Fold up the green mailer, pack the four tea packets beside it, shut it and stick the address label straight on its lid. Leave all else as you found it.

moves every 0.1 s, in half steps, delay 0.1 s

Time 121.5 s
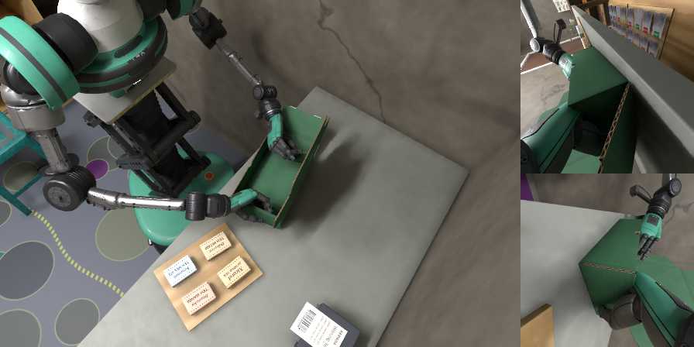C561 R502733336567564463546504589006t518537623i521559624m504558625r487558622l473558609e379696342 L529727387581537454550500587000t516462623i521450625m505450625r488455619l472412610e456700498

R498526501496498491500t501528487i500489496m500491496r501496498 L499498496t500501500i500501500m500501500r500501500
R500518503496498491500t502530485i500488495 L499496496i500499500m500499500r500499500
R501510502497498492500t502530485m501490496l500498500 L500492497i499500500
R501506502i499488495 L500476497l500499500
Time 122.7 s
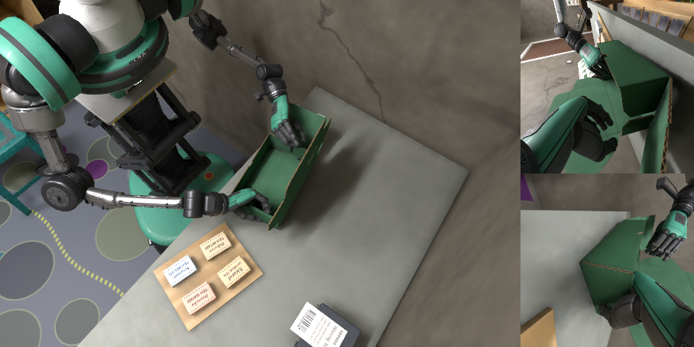C561 R500732336565564459551504586004t518539623i520558624m505558625r488557621l473556609e377696342 L531709391575551457546506588023t515474624i521435625m505436625r487438622l471403606e456701496

R466508498500522497500 L521454552508482557500i500496500r501494500
R479514498499516498500 L525464556505480556500t500501500m499497500l501499499
R490520500 L529478561499476556500l500501501
R496522501 L531498567494470552500l500502501e504500499
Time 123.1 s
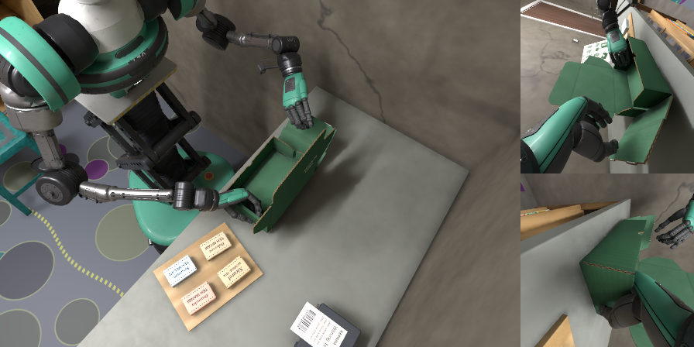C561 R494732335559564451562503578004t518539623i520558624m505558625r488557621l473556609e370699347 L535701404552579468529519594030t515476625i521431625m504431625r488431622l472401605e464699494

R494522502 L531512574491464547500l500503502
R493522500 L531520577487462545500l501504502
L531522574487464542500l501504502
L528522564489468536500l500504502
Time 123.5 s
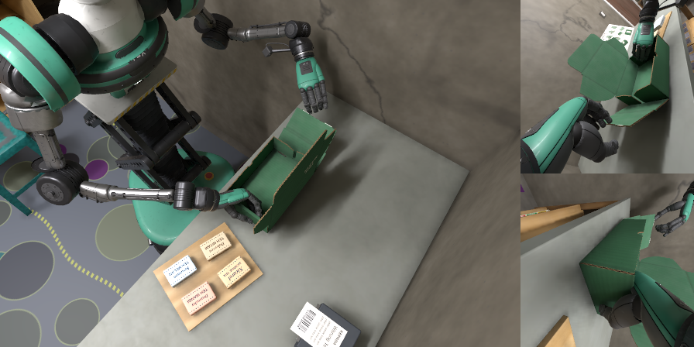C561 R494733335558565451562503578004t517539623i520558624m504558625r488557621l473556609e370700348 L540704420529591471494532595031t515476624i521430625m504430625r488430622l472404607e463699495

L523516550491474527500l500504501
L513510528496486515500l500504501
L503504508l500503501
Ll500503501
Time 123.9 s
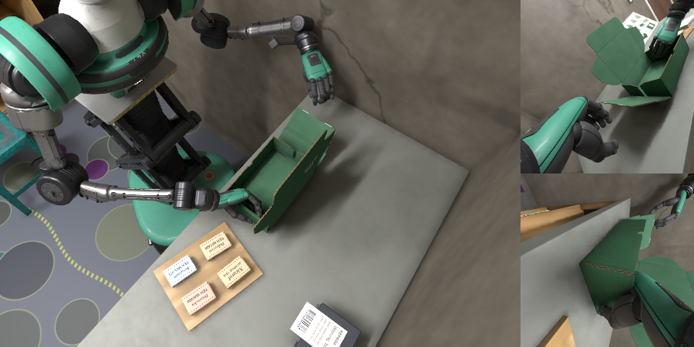C561 R494733335558565451562503578004t517539623i520558624m504558625r488557621l473556609e370699348 L543708429517594469475534591031t515476624i521430625m504430625r488430622l472410608e461700496

L500500497500500500500l500504501
R496522501 Ll500504500
R497522502493500500500 Ll500505500
R500522503490500503500 Ll500504500
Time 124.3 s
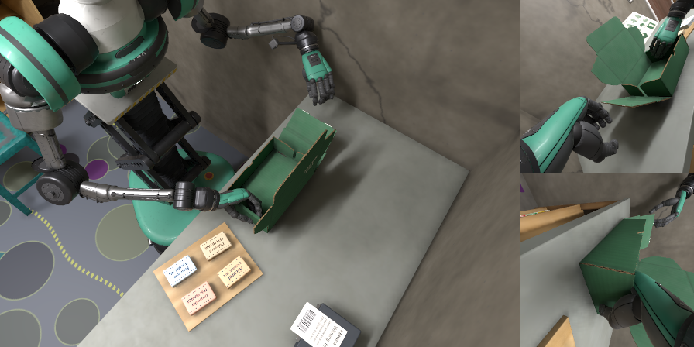C561 R494733335558565451562503578004t517539623i520558624m504558625r488557621l473556609e371700348 L543708429517594469475534591031t515476624i521430625m504430625r488430622l472414609e461700496

R502522503488500504500 Ll500504500
R502522503488500504500 Ll500504500
L502500499l500505500
R501522502494500499500 Ll500504500
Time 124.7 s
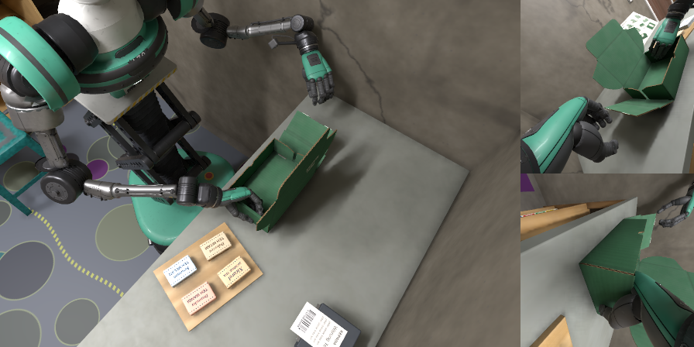C561 R495733335555565447562510578004t517539623i520558624m504557625r488557621l473556609e373700349 L543707429517594469475534591031t515476624i521430625m504430625r488430622l472420609e461700496

Ll500504500
Ll500504500
Ll500505500
hold
L503506498
L505526494500498500500
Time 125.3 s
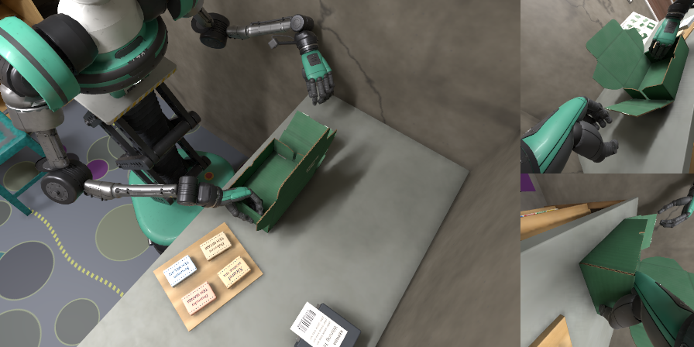C561 R495733335555565447562511578004t517539623i520558624m504557625r488557621l473556609e373700349 L543707429517594470475534591031t515476624i521430625m504430625r488430622l472427609e461700496

L510550490497498500500
L514574485496498498500e480514477
L513584478496500498500t500502500i500498500m500498500r500498500l500498500e481514472
L503560458492514493500
